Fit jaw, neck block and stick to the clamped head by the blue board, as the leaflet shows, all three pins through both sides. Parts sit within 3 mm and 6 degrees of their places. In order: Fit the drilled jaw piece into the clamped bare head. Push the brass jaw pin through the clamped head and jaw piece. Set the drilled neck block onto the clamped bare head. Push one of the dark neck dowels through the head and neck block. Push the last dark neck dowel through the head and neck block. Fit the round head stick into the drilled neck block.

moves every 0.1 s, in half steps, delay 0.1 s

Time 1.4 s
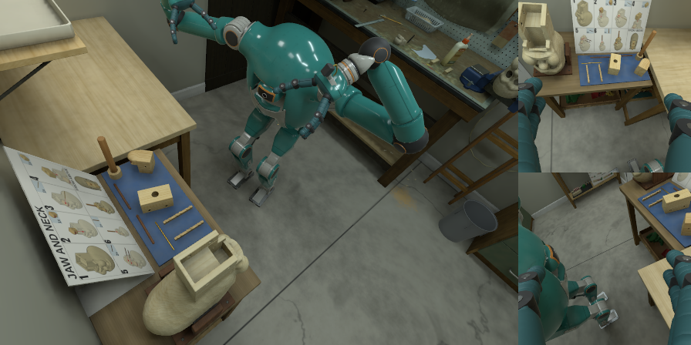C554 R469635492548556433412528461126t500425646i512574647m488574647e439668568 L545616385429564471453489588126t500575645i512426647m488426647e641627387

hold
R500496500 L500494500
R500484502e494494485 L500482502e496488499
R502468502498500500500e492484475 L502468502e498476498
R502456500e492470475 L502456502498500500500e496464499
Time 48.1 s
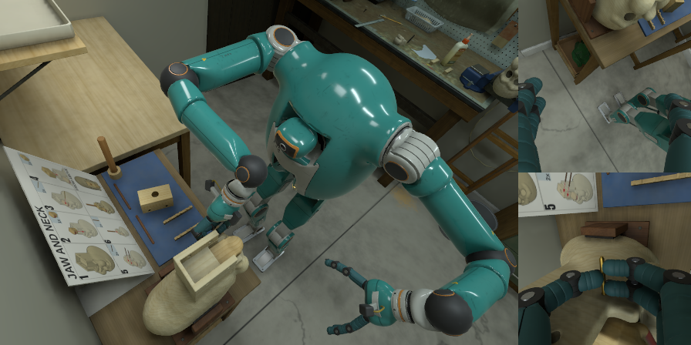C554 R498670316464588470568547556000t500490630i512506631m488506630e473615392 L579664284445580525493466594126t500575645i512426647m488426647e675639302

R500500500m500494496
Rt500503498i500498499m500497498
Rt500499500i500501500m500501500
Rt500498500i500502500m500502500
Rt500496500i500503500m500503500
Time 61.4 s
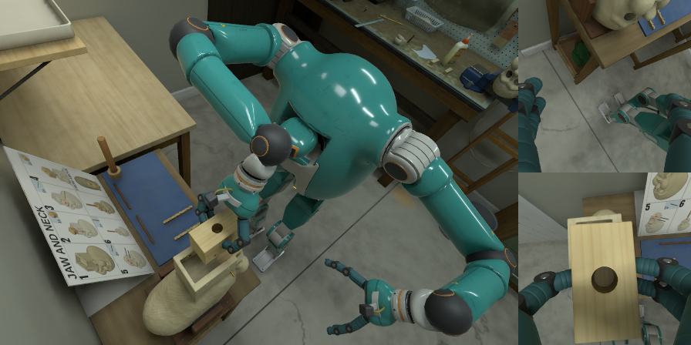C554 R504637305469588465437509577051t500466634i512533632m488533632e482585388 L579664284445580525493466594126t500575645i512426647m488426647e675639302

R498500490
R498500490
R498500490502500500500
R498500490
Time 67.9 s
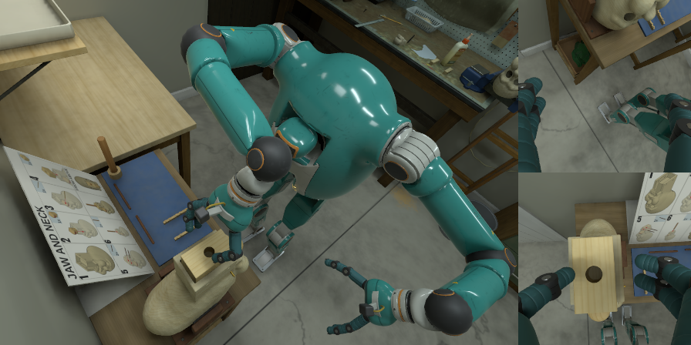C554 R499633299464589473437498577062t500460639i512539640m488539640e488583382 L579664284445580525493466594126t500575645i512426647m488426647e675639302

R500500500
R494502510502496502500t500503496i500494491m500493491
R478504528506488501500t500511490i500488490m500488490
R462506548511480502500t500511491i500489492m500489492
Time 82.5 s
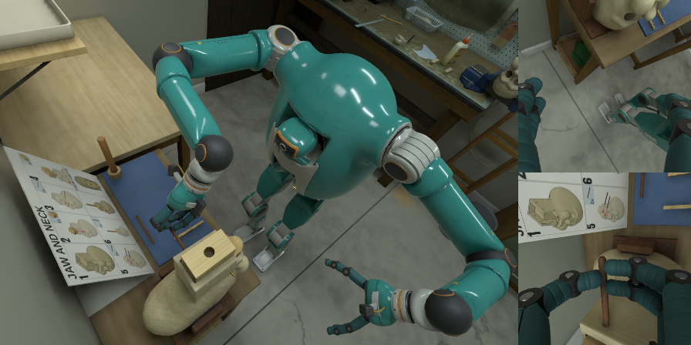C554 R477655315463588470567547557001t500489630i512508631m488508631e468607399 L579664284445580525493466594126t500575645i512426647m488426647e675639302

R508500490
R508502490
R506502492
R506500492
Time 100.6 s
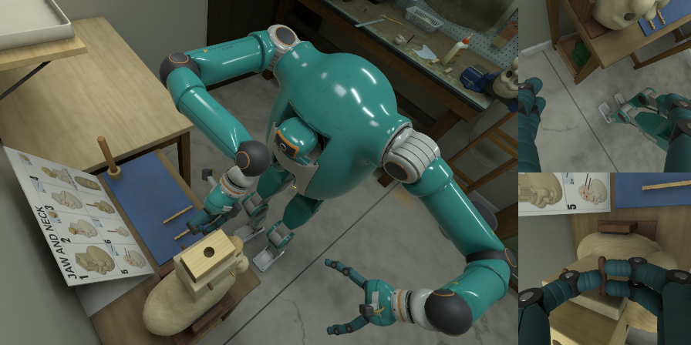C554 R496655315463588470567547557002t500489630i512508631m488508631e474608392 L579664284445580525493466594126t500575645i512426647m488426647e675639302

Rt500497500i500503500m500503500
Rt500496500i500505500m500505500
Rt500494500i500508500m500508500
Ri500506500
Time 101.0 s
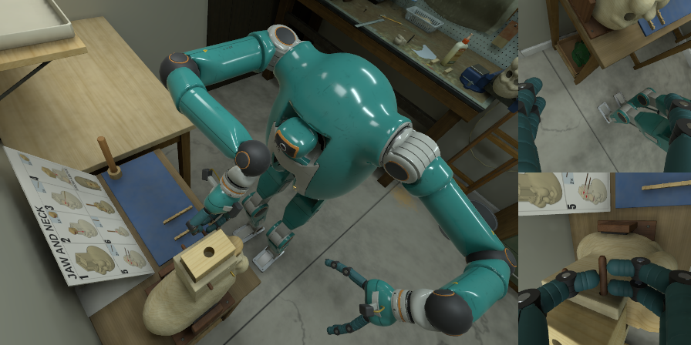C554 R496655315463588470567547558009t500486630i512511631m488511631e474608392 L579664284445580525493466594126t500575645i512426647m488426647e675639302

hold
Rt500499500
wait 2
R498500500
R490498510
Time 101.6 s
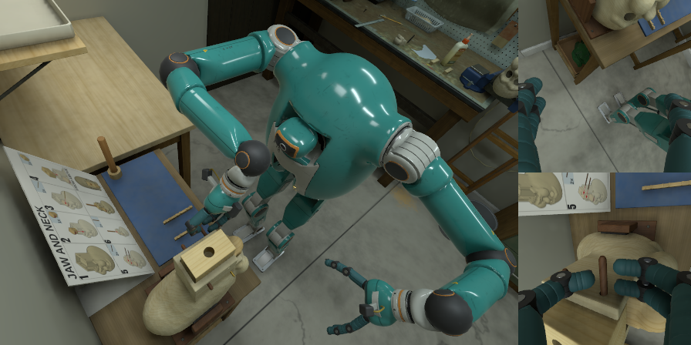C554 R496655315463588470567547558018t500482630i512516631m488517631e474608392 L579664284445580525493466594126t500575645i512426647m488426647e675639302

R479498525
R469498536
R464498539
R465498526
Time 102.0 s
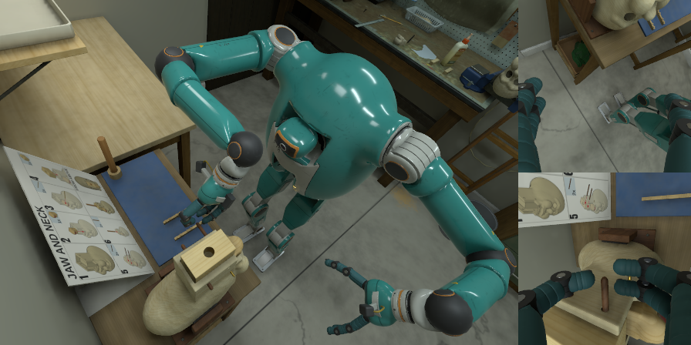C554 R491655320463588470567547558018t500482630i512516631m488517631e470608397 L579664284445580525493466594126t500575645i512426647m488426647e675639302

R470498503
R480498484498502498500
R493500479
R503500479
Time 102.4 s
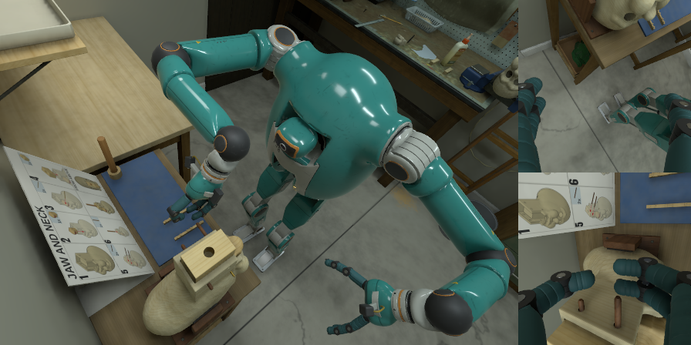C554 R485654321464588470568547556018t500482630i512516631m488517631e467608401 L579664284445580525493466594126t500575645i512426647m488426647e675639302

R512500481
R514500482
R516500482
R514500482
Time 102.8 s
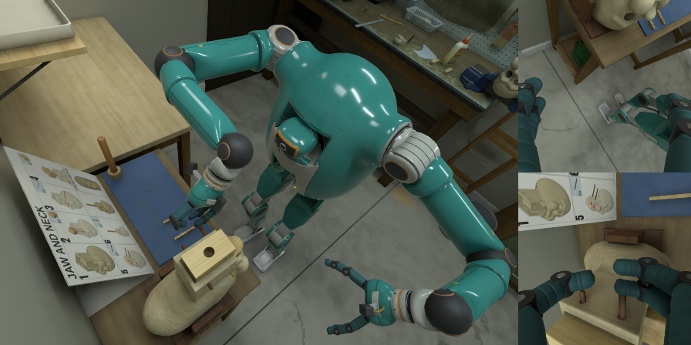C554 R488654316464588470568547556018t500482630i512516631m488517631e470608398 L579664284445580525493466594126t500575645i512426647m488426647e675639302

R511500487
R506500492
hold
hold
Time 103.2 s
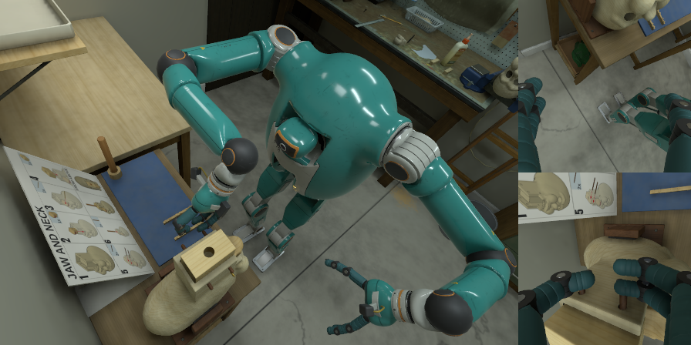C554 R490654314464588470568547556018t500482630i512516631m488517631e472608394 L579664284445580525493466594126t500575645i512426647m488426647e675639302

hold
R492500510t500492500i500508500m500508500
R481500523t500486501i500515500m500514500
R467500536t500487501
R459500546502498500500
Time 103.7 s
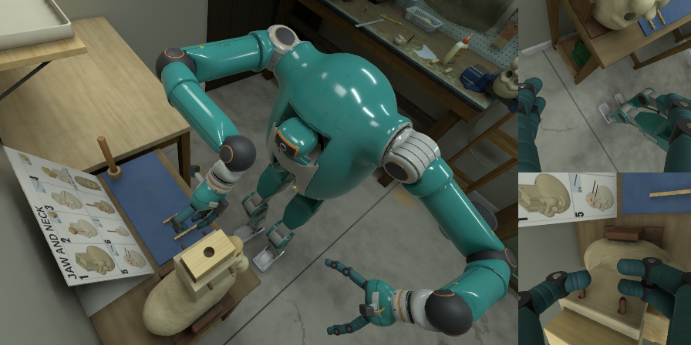C554 R488654316464588469568547556030t500475630i512523631m488523631e470608397 L579664284445580525493466594126t500575645i512426647m488426647e675639302

R461504552505490505500
R467508555509484512500
R469508562512478516500t500500499
R465508570512476518500e474484564
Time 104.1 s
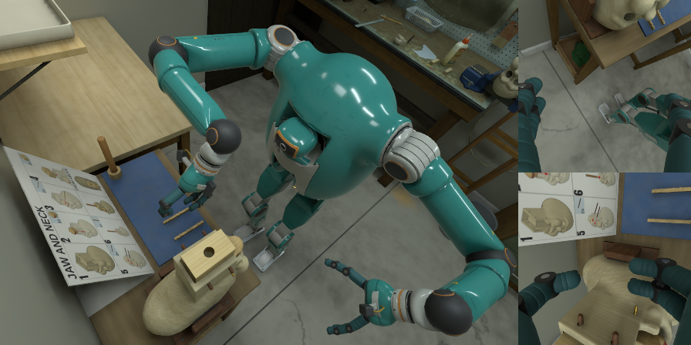C554 R480655328462588470562548562046t500467631i512531631m488530631e464608408 L579664284445580525493466594126t500575645i512426647m488426647e675639302

R461510572512474518500e475482569
R461512572514474517500
R463512572514474517500
R463510572514474517500
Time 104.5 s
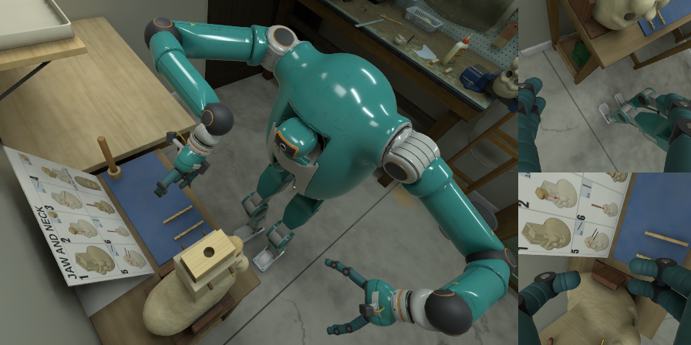C554 R472657343456585470541548577046t500468630i512531631m488531631e458605423 L579664284445580525493466594126t500575645i512426647m488426647e675639302

R461510571515474519500
R459512571515474519500
R456514569516474517500
R454516566516474517500
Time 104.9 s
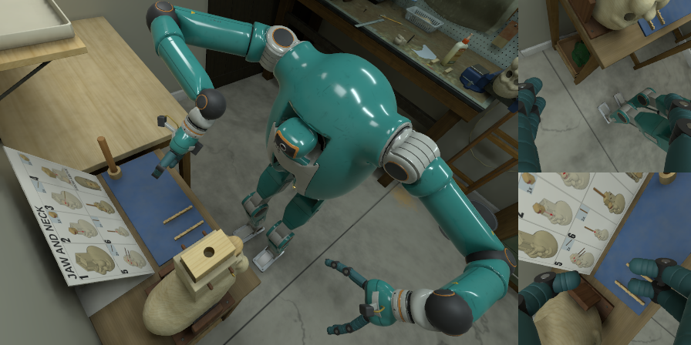C554 R464660359451582470518543588046t500468630i512531631m488531631e456603440 L579664284445580525493466594126t500575645i512426647m488426647e675639302

R448518561517476519500e507486576
R445518558517476519500e512484571
R445518556517476519500
R444520558519476518500
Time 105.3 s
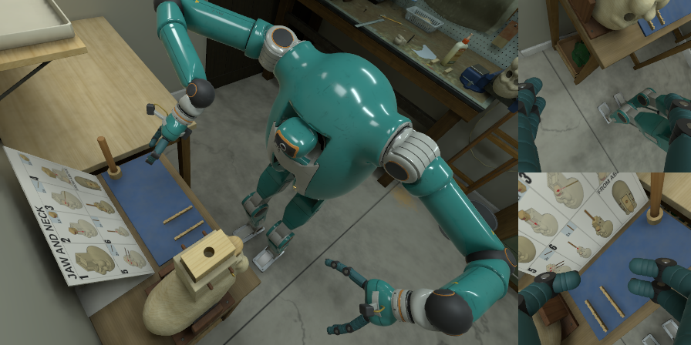C554 R453663373445578470495533594046t500468630i512531631m488531631e458600457 L579664284445580525493466594126t500575645i512426647m488426647e675639302

R443520556519476518500
R441520557519476518500
R441522555519478518500
R438524551516478517500
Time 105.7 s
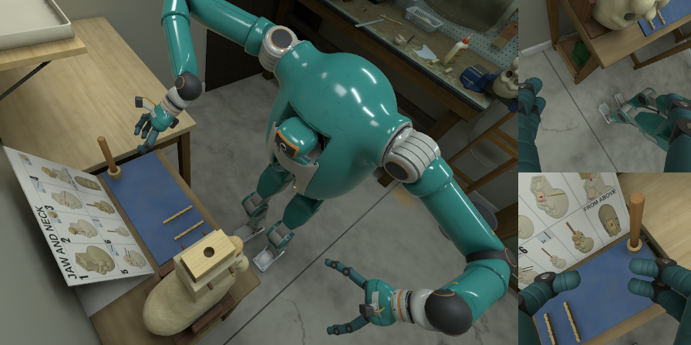C554 R440668386440575471474517595046t500468630i512531631m488531631e462599471 L579664284445580525493466594126t500575645i512426647m488426647e675639302

R437534539514480515500
R440540524511484512500
R450540507508490506500e494510493
R462534496503496503500
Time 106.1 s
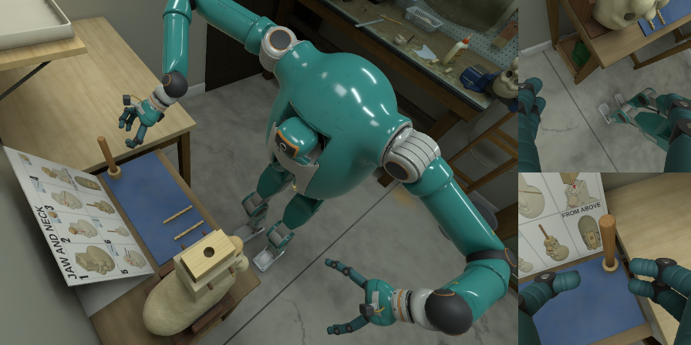C554 R427674395437571470459502591046t500468630i512531631m488531631e465600479 L579664284445580525493466594126t500575645i512426647m488426647e675639302

R476524493
R487512497
R495506497
hold
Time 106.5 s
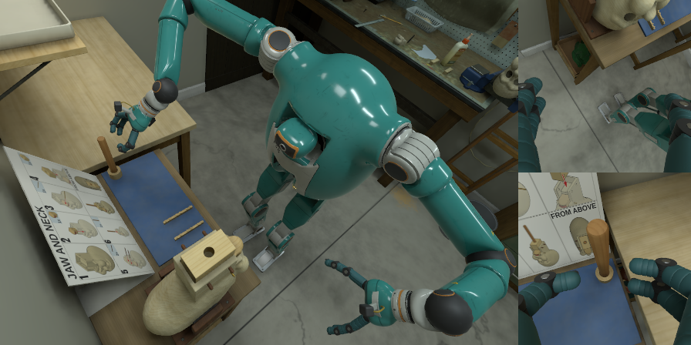C554 R421680394436571470458500591046t500468630i512531631m488531631e463602476 L579664284445580525493466594126t500575645i512426647m488426647e675639302

hold
hold
R490516494t500504500i500495500m500495500
R478532486
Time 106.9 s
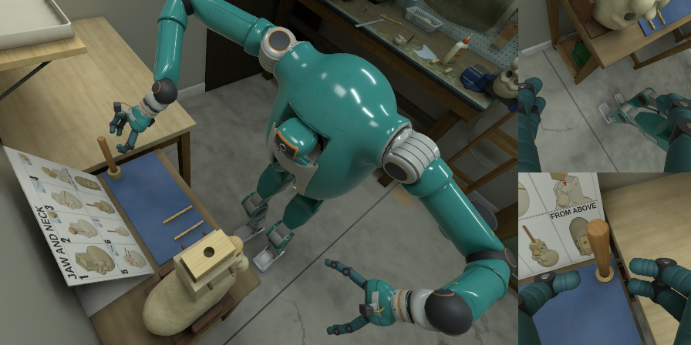C554 R420680394436571470458501591046t500468630i512531631m488531631e463602476 L579664284445580525493466594126t500575645i512426647m488426647e675639302

R473538482502500500500t500505500i500495500m500495500
R473534482t500502499i500499499m500499499
R474532485t500504498i500498499m500498499
R477528489t500499500i500499500m500499500
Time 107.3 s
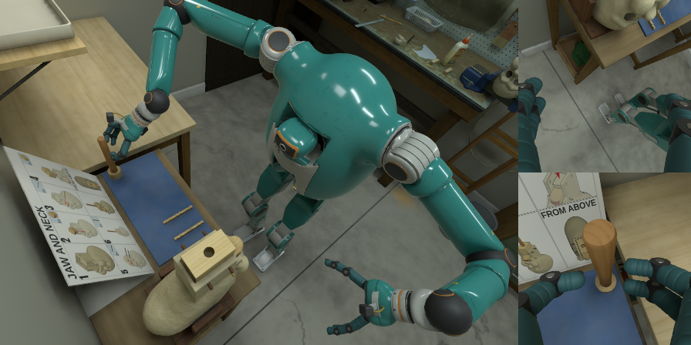C554 R414688390436571470458500591036t500473629i512526630m488526630e461607470 L579664284445580525493466594126t500575645i512426647m488426647e675639302

R484518493t500502499i500497499m500497499
R491510496t500501501i500499501m500499501
Rt500502500i500498500m500498500
R500502498t500499501i500501501m500501501
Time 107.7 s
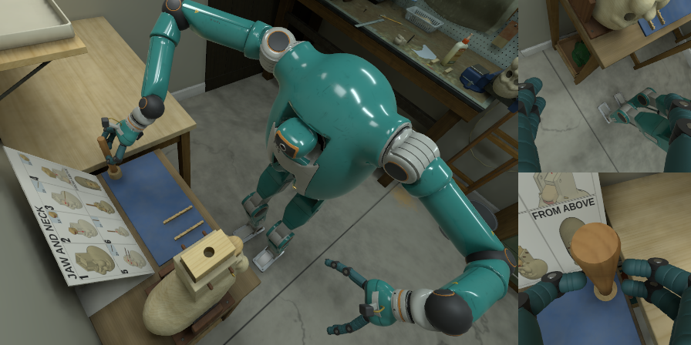C554 R411692389436571470458500591033t500474629i512524630m488524630e460611468 L579664284445580525493466594126t500575645i512426647m488426647e675639302

Rt500500501i500501500m500501500
R500500500i500501500
Rt500504500i500496500m500496500
Rt500505499i500495500m500495500
Rt500505499i500495500m500495500
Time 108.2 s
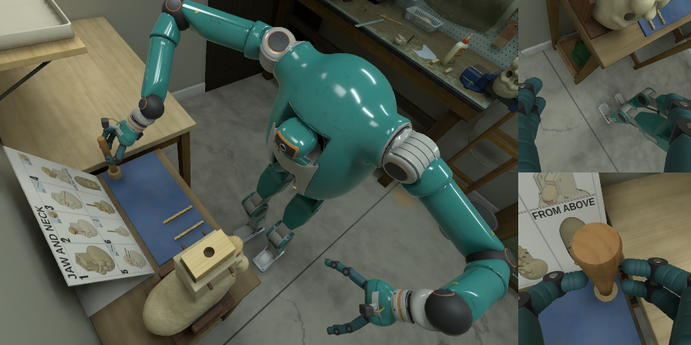C554 R411692389436571470458500591030t500476630i512523631m488523631e460611467 L579664284445580525493466594126t500575645i512426647m488426647e675639302

Ri500495500m500495500
Rt500502500i500495500m500495500
Rt500502500i500495500m500495500
Rt500503500i500495500m500495500
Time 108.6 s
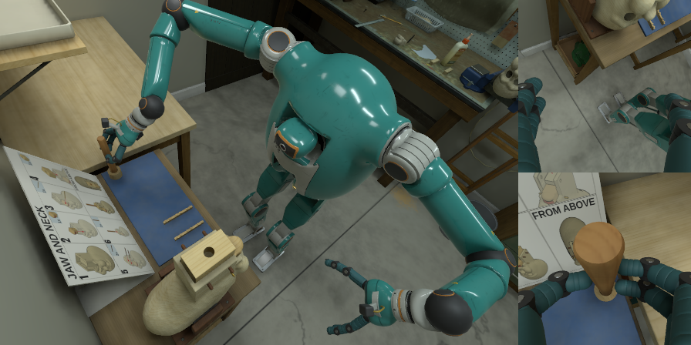C554 R411692389436571470458500591020t500480629i512517631m488517631e460611467 L579664284445580525493466594126t500575645i512426647m488426647e675639302

Rt500504500i500495500m500495500
Rt500499500i500499500m500499500
Rt500505496i500496497m500495497
Rt500511493i500492495m500491494
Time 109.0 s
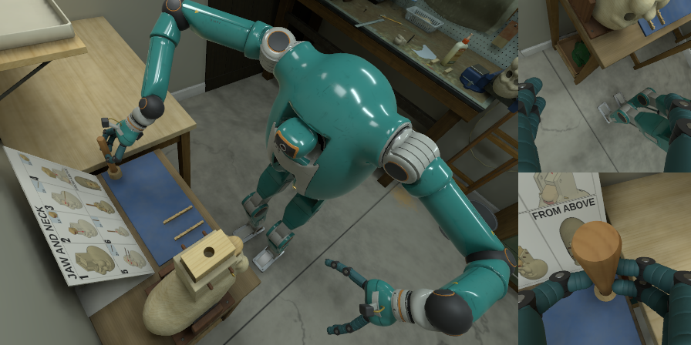C554 R411692389436571470458500591017t500480630i512515631m488514631e460611467 L579664284445580525493466594126t500575645i512426647m488426647e675639302

Rt500516491i500489493m500488493
Rt500514492
Rt500515492i500488494m500485492
hold
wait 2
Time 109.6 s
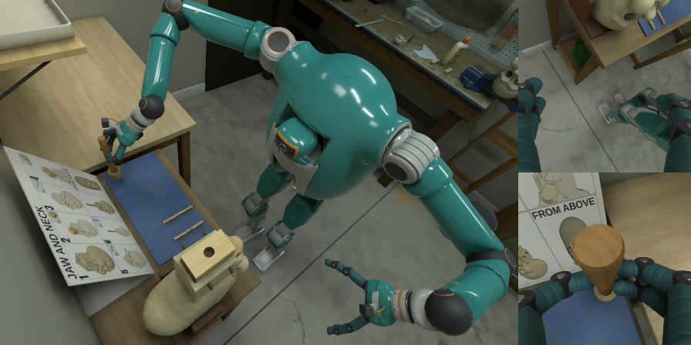C554 R411692389436571470458500591015t500482629i512513630m488515631e460611467 L579664284445580525493466594126t500575645i512426647m488426647e675639302

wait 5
R500482500
R500464500
R500454500e504470509
R500452500e506468509
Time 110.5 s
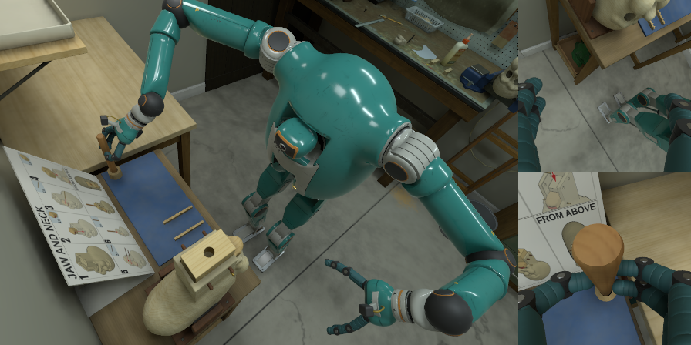C554 R411688389436571470458500591015t500482629i512513630m488515631e460609468 L579664284445580525493466594126t500575645i512426647m488426647e675639302

R502438498e507464513
R506424492500498502500e509460514
R528426477502494500500
R547422456500490500500
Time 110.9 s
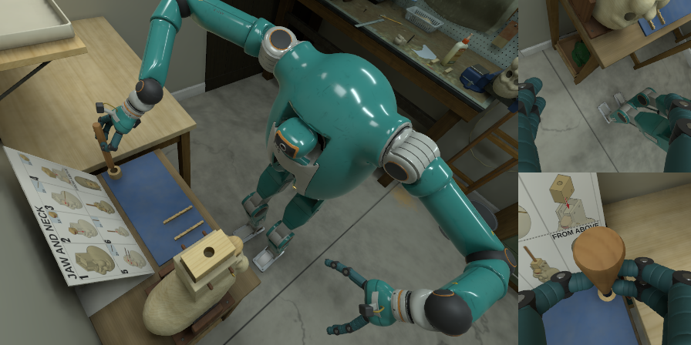C554 R412675388436571470457500590015t500482629i512513630m488514631e461601471 L579665284445580525493466594126t500575645i512426647m488426647e675639302

R562436449502486498500
R565436444500486500500
R565438444500486500500
R567440444502486500500
